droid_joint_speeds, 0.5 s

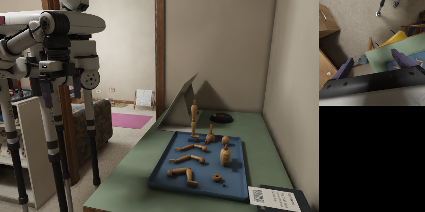R joints 116 102 -64 110 111 -109 0, 451 -359 298, 0 0 -100, 0 100 0, 110. Torso joints 669. Base. Camera 1001 -895 477, -37 89 -28, 92 39 -1

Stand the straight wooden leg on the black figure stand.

[0.01, 0.00, 0.01, 0.01, 0.01, 0.00, 0.00, 0.00, 0.000, 0.186, -0.029, 0.259]
